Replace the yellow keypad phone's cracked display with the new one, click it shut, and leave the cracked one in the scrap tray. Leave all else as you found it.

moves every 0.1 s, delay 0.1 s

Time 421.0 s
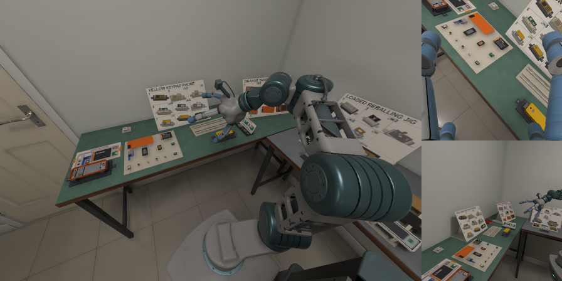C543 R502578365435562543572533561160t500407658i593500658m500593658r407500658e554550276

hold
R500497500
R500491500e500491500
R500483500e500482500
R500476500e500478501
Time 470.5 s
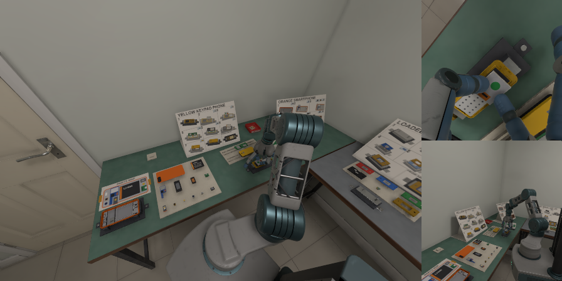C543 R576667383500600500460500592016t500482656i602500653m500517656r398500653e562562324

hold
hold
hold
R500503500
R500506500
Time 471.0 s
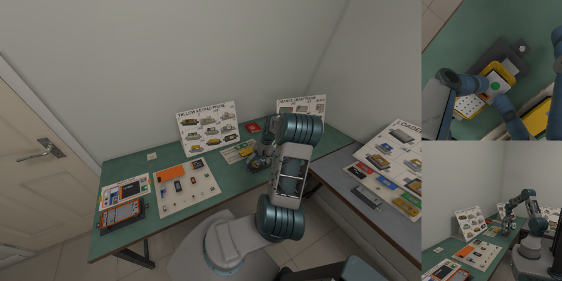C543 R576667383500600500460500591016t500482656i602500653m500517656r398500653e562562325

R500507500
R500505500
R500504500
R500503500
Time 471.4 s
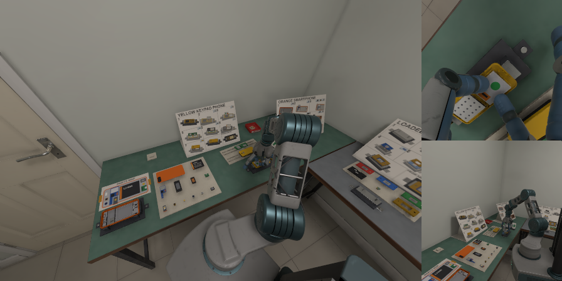C543 R576670383500600500460500592016t500482656i602500653m500517656r398500653e562563326

hold
hold
Rt500502499i502500499m500496498r497500499
Rt500499500i510500494m500500499r490500495
Rt500496501i517500488m500504501r486500491
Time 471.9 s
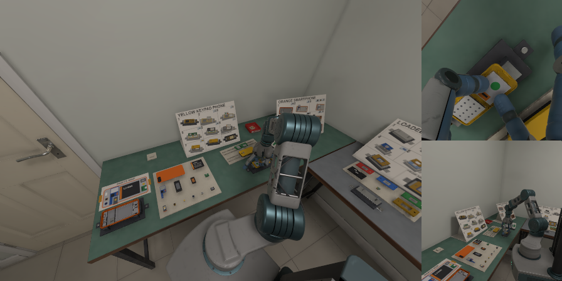C543 R576671383500600500460500592016t500482656i603500653m500517656r396500653e562563326

Rt500495501i517500488m500505501r481500486
R500497500t500495502i513500490m500505502r488500490
R500491501t500496501m500503501r492500493
R496485509t500499501e498500498
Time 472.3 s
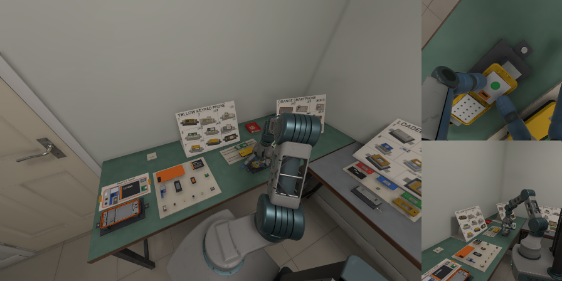C543 R576670383500600500460500592025t500477657i622500640m500522657r379500640e562563326

R491481521
R485483533500499500500t500502500r499500499
R481488542500498500500
R480494546
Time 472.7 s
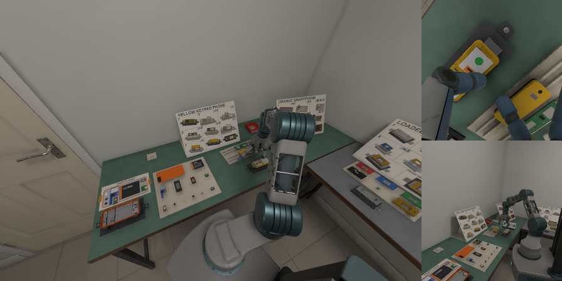C543 R571662394500600500459500591026t500478658i624500638m500523657r376500638e560563329

R480498547500499500500
R479502547500498500500
R479507547
R482512542e488526535
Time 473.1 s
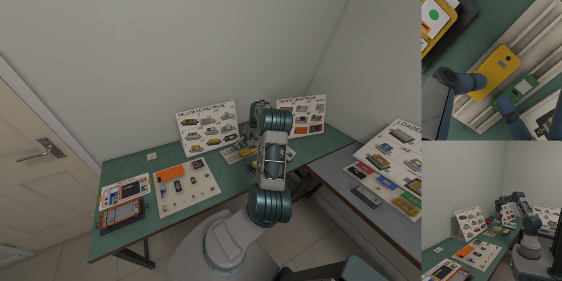C543 R562662414500600499457500590025t500478658i624500638m500523657r376500638e555570345

R485517533501499500500e491525528
R491519521
R496517510
R499511502
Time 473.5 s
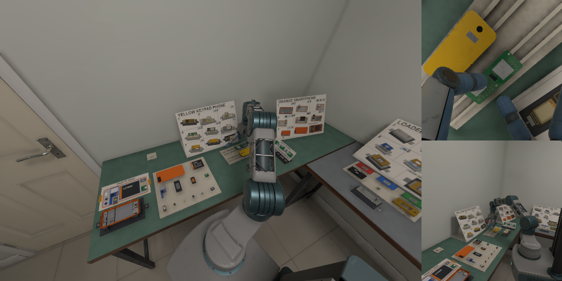C543 R557669426500600499456500590025t500478658i624500638m500523657r376500638e551580358

hold
R500501500
hold
hold
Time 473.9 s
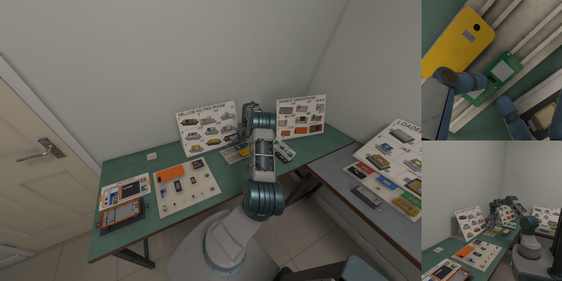C543 R557671427500600500456500590025t500478658i624500638m500523657r376500638e551581359

R501502499500499500500
R501505498
R500508498
R500508499500499499500
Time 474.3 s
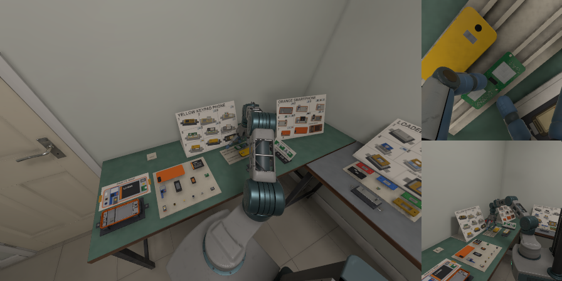C543 R557673426500600500455500589025t500478658i624500638m500523657r376500638e551582359

R500508500
R500507500500500500500
hold
R500501500
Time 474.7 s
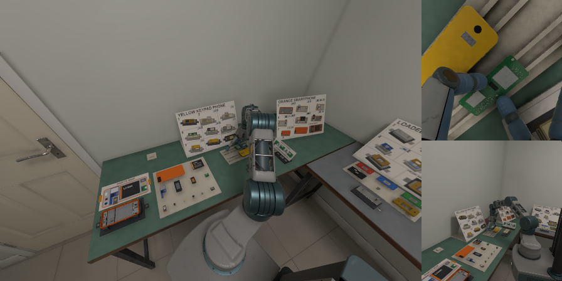C543 R557676426500600500454500589025t500478658i624500638m500523657r376500638e551583360

Rt500504500m500495500
Rt500503499i499500501m500496499r501500501
Rt500506497i494500505m500492496r503500503
Rt500506497i493500506m500492496r506500505
Ri493500505r507500505
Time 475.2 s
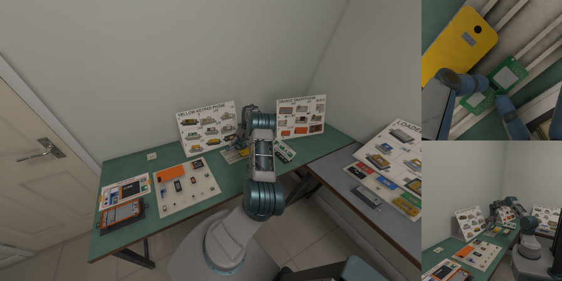C543 R557676426500600500455500589019t500481657i623500639m500520657r377500638e551583360

Rt500504499i493500505r507500505
Ri493500505m500494498r507500505
Ri493500505
Ri493500504r505500503
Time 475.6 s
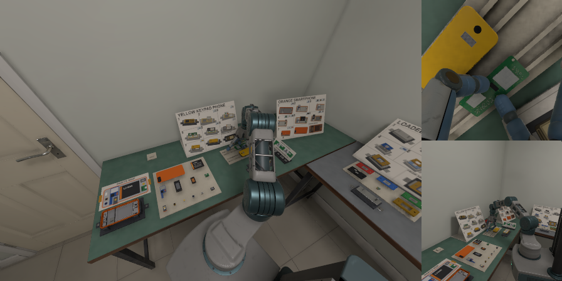C543 R557676426500600500455500589017t500483656i613500646m500519656r385500645e551583360

R500500500i493500504r505500503
R500496500
R500491500
R500483500i497500502r502500502
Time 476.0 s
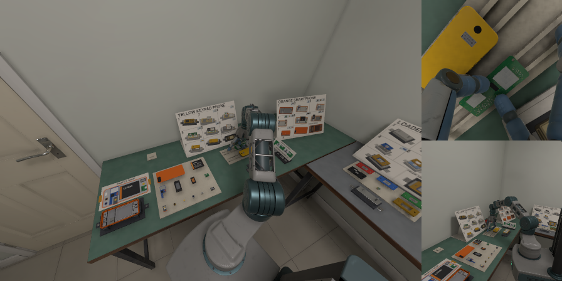C543 R557675426500600500455500589017t500483657i605500651m500518657r391500649e551583359

R501477498501500500500
R505476491506500498500r503500502
R509478482511500496500r505500503
R512481477515501495500
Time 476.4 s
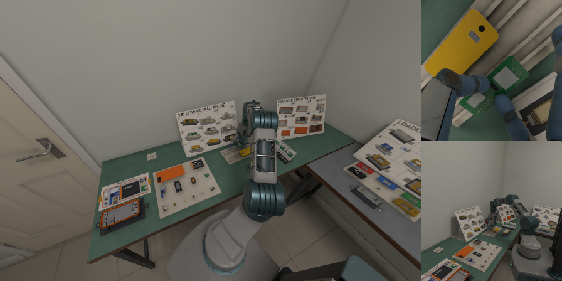C543 R558667424501600504455497589017t500483657i603500653m500518657r393500651e551577354

R512485476516501495500e507473449
R514485473516501494500e506476447
R517483468514501494500
R520488463507502495500
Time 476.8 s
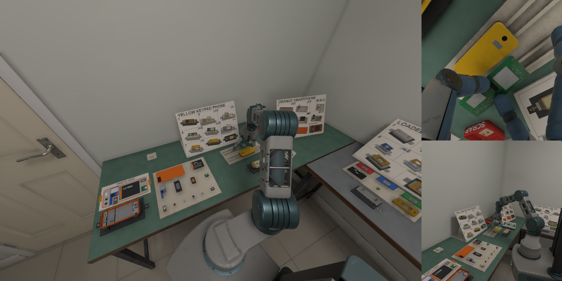C543 R564660415510596527455480587016t500483657i603500653m500518657r397500653e553565333

R523496460500502498500
R523506464492502502500
R520513469486502505500
R516516476483501507500
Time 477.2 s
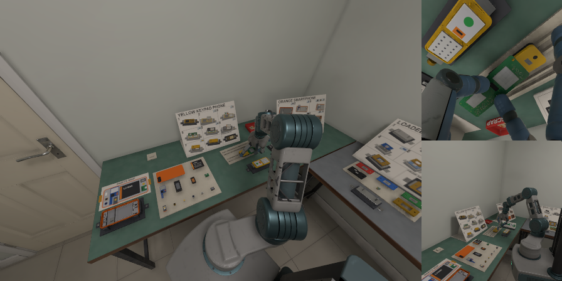C543 R573657399514595529456479588016t500483657i603500653m500518656r397500653e557558319

R514514480484501507500
R512511482486501507500
R510511485488500506500
R507511490492500504500
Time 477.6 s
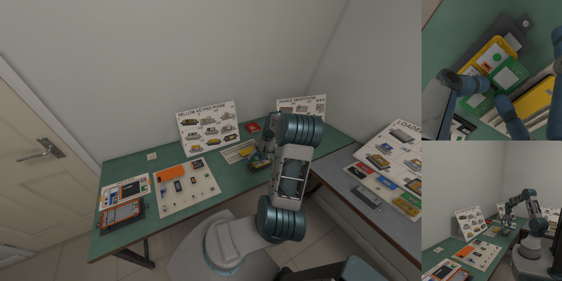C543 R579663389504600507459495591016t500483657i603500653m500518656r397500653e562561323

R504510494
R501506497499500501500
hold
R500500500
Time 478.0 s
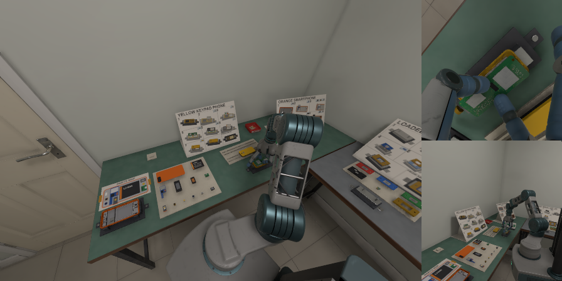C543 R581667385500600500459500591015t500483656i603500653m500518656r397500653e565564326

R500500500
hold
R500503500
R500505500
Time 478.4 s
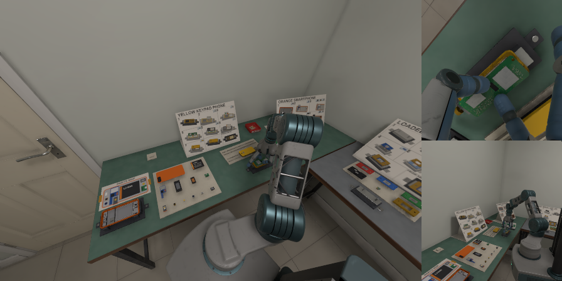C543 R581668385500600500459500591015t500483656i603500653m500517656r397500653e565564326

R500505500
R500504500
R500504500e502504499
R500504500
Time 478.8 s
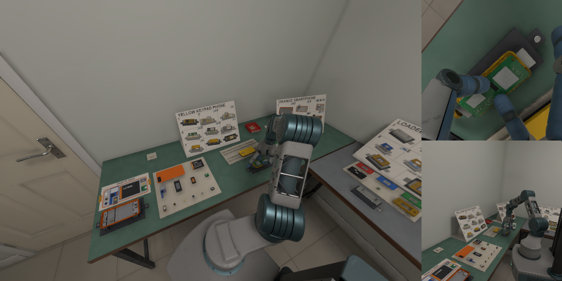C543 R581670385500600500459500591015t500483656i603500653m500517656r397500653e565565327

hold
hold
R500500500
hold
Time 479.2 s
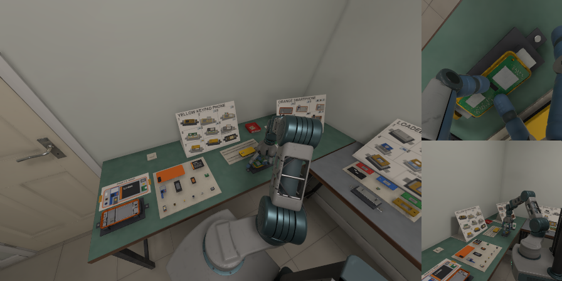C543 R581670385500600500459500591015t500483657i603500653m500517656r397500653e566566327

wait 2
Ri501500500
Rt500500499i508500495m500499499r492500496
Rt500497501i514500491m500503501r486500491
Rt500495501i514500490m500505501r483500488
Rt500495502i513500491r486500489
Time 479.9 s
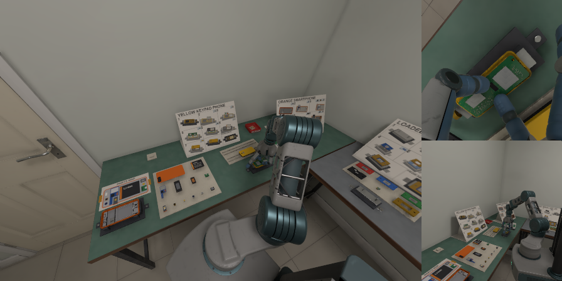C543 R581670385500600500459500591016t500482656i609500649m500517656r390500649e566566327

Rt500497501i509500493m500505502
R500499500t500497501i506500495m500502501
R499494500
R497488503t500488500m500510500
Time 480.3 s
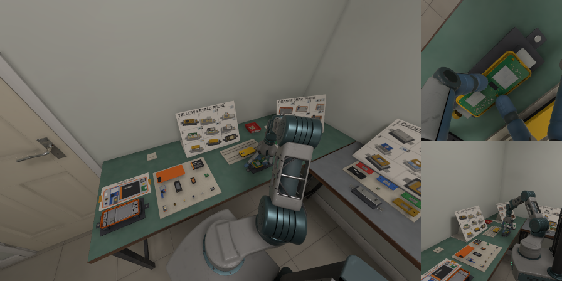C543 R581670385500600500459500591023t500479657i623500639m500522657r377500639e565566327

R492482512t500485500m500515500
R486481523500499500500
R480486532500498500500
R476494537
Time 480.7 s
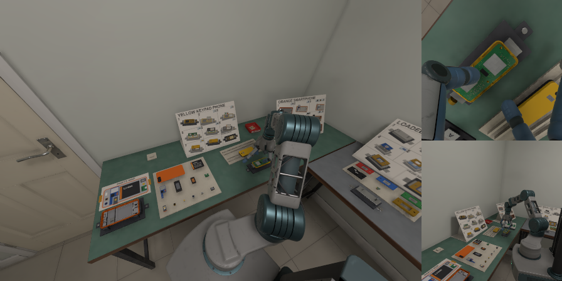C543 R578663390500600500459500591051t500464658i624500639m500534658r376500639e563564328

R475502539500498499500
R477509535500498499500
R482514527501498500500
R489516518
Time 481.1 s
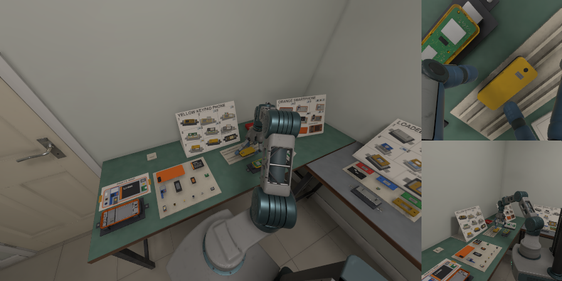C543 R568664406500600499456501590055t500463658i624500639m500537658r376500639e558569341

R495514509
R498510504e501508504
R499504501
hold
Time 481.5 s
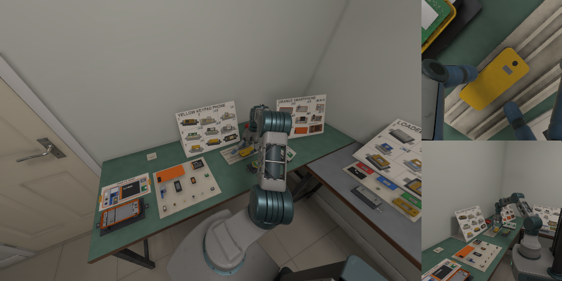C543 R565669411500600500455500589055t500463658i624500639m500537658r376500639e556573346

hold
R499504500
R500509499
R500512500
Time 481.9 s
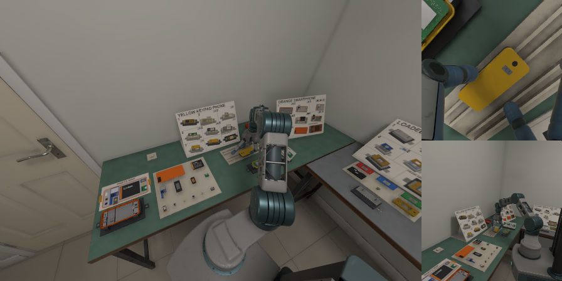C543 R565670411500600500455500589055t500463658i624500639m500537658r376500639e557574346

R500512500
R500509500
R500506500
hold
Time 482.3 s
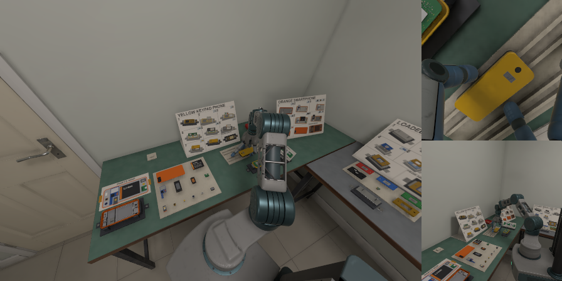C543 R565675411500600500455500589055t500463658i624500639m500537658r376500639e557576348

hold
Rt500507500m500494500
Rt500513500m500488500
Rm500488500
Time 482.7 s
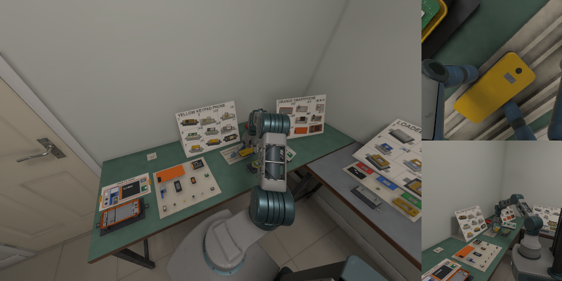C543 R565676411500600500455500589053t500464658i624500639m500536658r376500639e557576348

Rt500507496i499500500m500488495r501500501
Rt500517490i497500503m500472485r503500503
Rt500525485i493500506m500460475r507500506
Rt500526486m500460475r507500506
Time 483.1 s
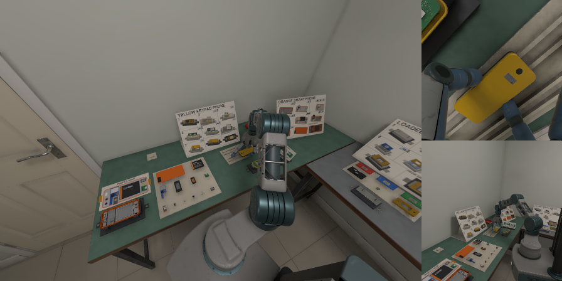C543 R565676411500600501455500589043t500470658i623500639m500532658r377500639e557576348

Ri493500505m500460475r507500506
Ri493500505r507500505
Ri493500505r506500504
Ri493500505m500459474r505500504
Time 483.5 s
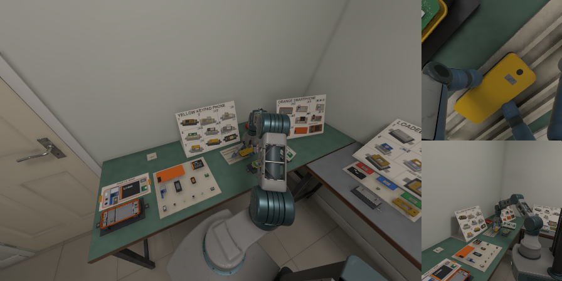C543 R565676411500600500455500589041t500471656i614500646m500531657r386500647e557576348

R500499500i493500505r507500504
R500493500i493500504r506500504
R500485499
R503474494i497500502r504500502
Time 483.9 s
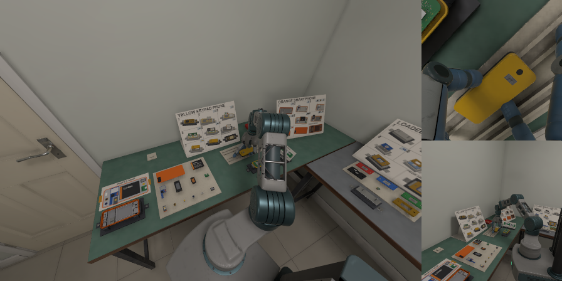C543 R565675411500600500455500589041t500471656i606500652m500531657r394500652e557576348

R508469486i496500502r501500501
R517474474499501500500
R524484464499503500500i498500501r501500500
R527494461500503500500i498500501r497500498
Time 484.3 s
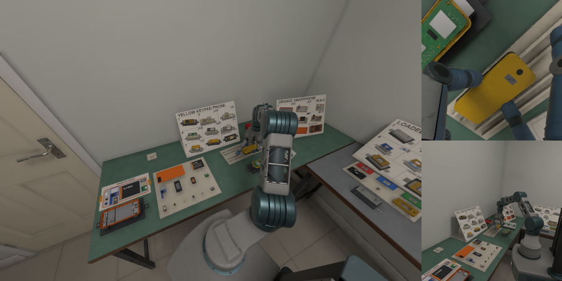C543 R568664405500600500456500590041t500471656i601500655m500531657r396500653e558569340

R525501462500502500500e514492470
R521508468499502500500r501500500
R516512475
R509512486
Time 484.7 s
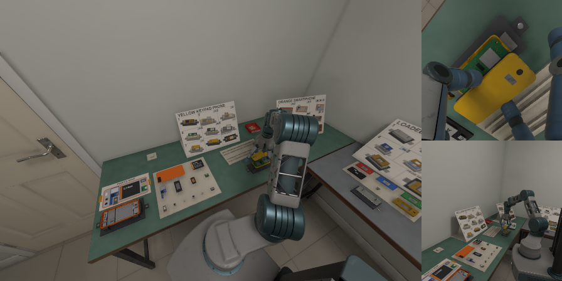C543 R579664390500600500459500591041t500471656i599500655m500531657r394500652e563564328

R504510494t500525488i499500500r504500502
R501506498r505500502
R500502500500501500500
hold
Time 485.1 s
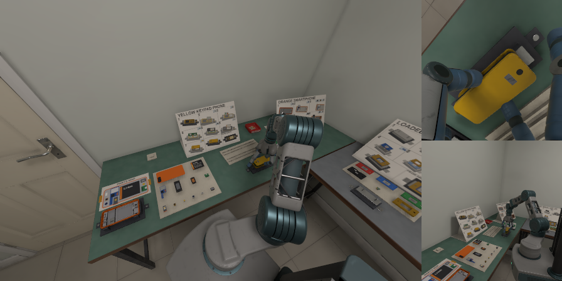C543 R581668385500600500459500591041t500471656i598500656m500531657r399500654e565565326

hold
R500502500
R500505500
R500506499
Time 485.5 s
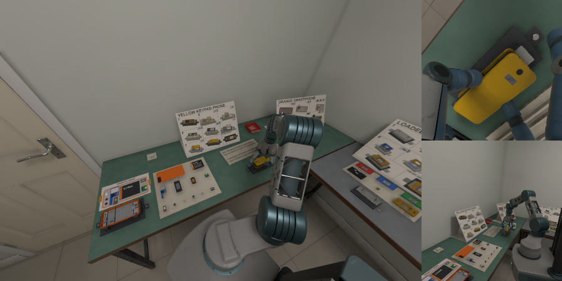C543 R581668385500600500460500592041t500471656i598500655m500531657r402500655e565565326

R500505499
R500504500
R500503500
hold
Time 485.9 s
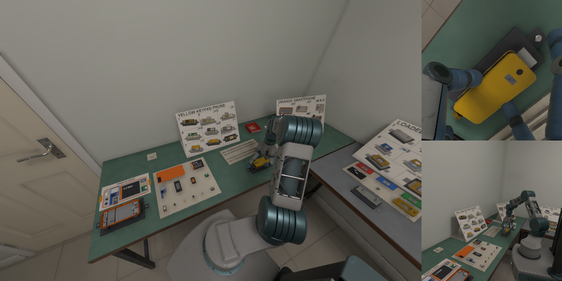C543 R582671385500600500460500592041t500471656i598500655m500531657r402500655e565566327

hold
R500502500
R499504500
R499506500
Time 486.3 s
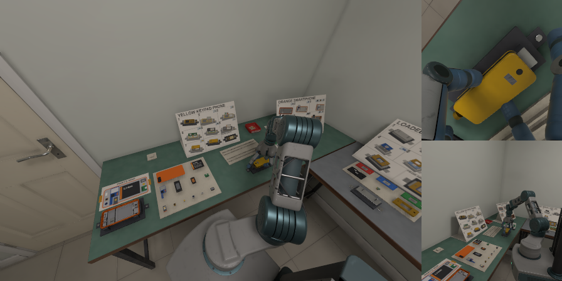C543 R582671385500600500460500592041t500470656i598500655m500530657r402500655e566566327

R499507499
R500508499
R500509499
R500510499t500526486i499500500m500461476r501500501
R499511499
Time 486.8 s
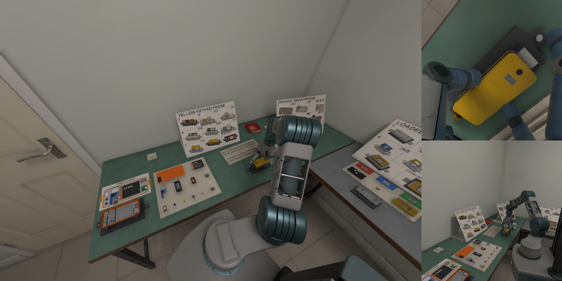C543 R582672386500600501460499592040t500470656i598500655m500530656r402500655e566566328

hold
hold
hold
R500504499t500522491m500467482
R500501499t500515494m500476489
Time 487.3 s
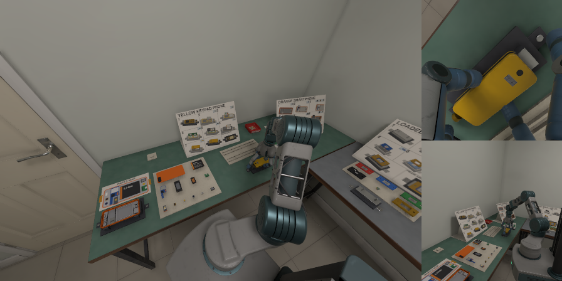C543 R582672386500600501460499592040t500471655i597500656m500530656r403500656e566566328

R500501499t500505498m500491497
Rt500499500m500501500
Rt500497500m500502500
hold
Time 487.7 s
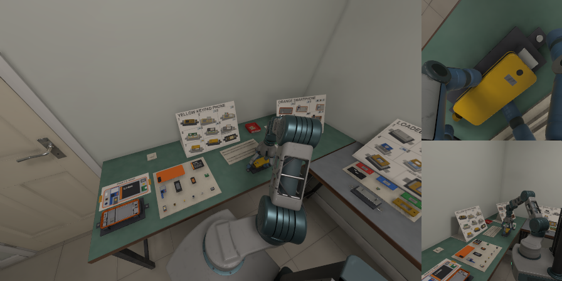C543 R581672385500600500460500592045t500469656i597500656m500533657r403500656e566566327

hold
R500499500i503500498m500501500r497500498
R500492500
R500484500501500500500i503500499
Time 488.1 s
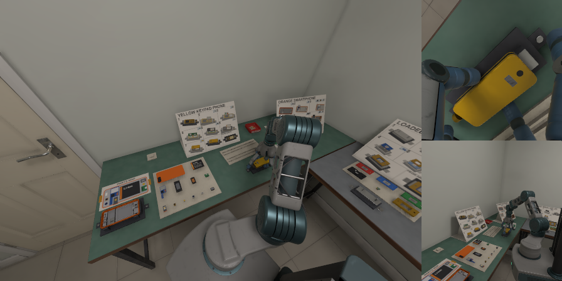C543 R581672385500600500460500592048t500467656i598500655m500534657r402500655e566566328

R499473500504500498500
R499466499508500495500t500498501i509500496m500501500r491500495
R499467499512500493500t500497501i513500492m500502500r487500492
R499473498514500491500t500497501i514500491r482500488
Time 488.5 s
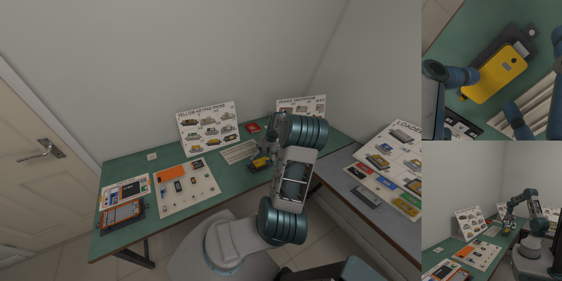C543 R581660385505599509460494591050t500466656i605500652m500535657r396500652e563561320

R499477498515500490500t500498501i513500490r485500490
R499479499516500490500i510500493m500501501r489500492
R499482499516500490500i507500495r494500495
R499483498515500491500i505500496r497500497
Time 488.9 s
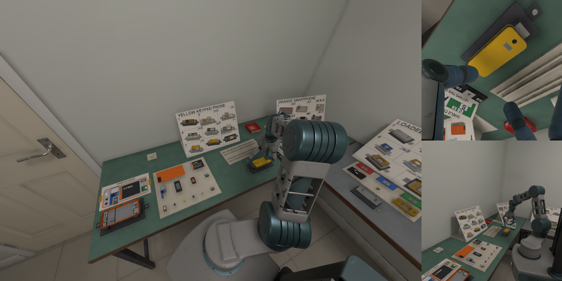C543 R581651385517594528458481589054t500463657i619500642m500537657r379500641e558554305

R499474499509500494500
R500466500
R500471501i501500499
R500481501500500500500t500499500
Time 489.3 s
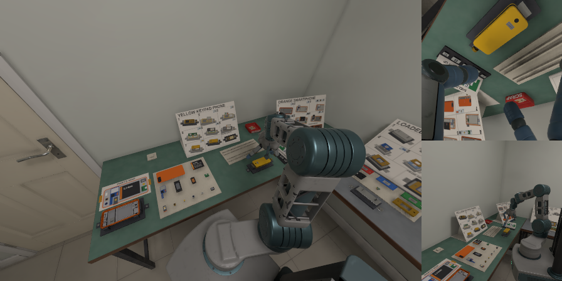C543 R581638385526587542456472585055t500463657i623500639m500537658r376500639e556551294

R500491501
R500497500
hold
R500500500
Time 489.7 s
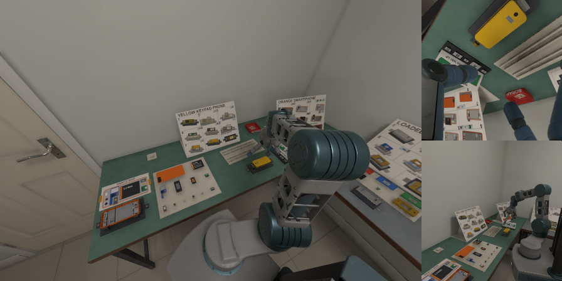C543 R581634385526587542456472585056t500462657i624500638m500537658r376500639e555550292

hold
hold
hold
hold
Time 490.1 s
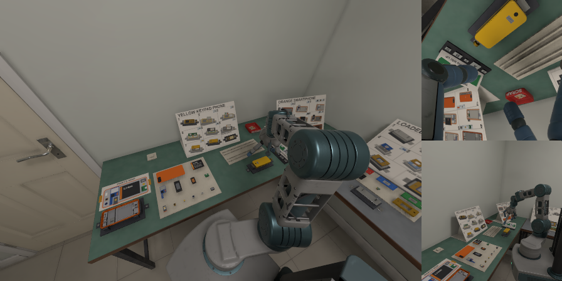C543 R581634385526587542456472586056t500462657i624500638m500537658r376500639e555550292

hold
hold
hold
hold
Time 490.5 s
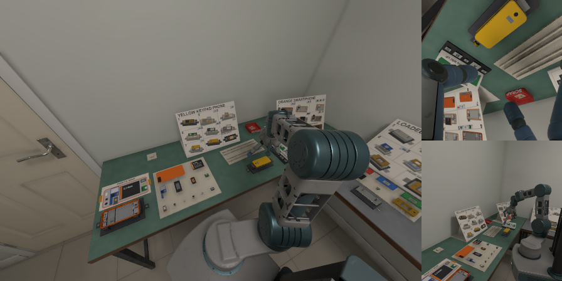C543 R581634385526587542456472585056t500462657i624500638m500537658r376500639e555550293

done
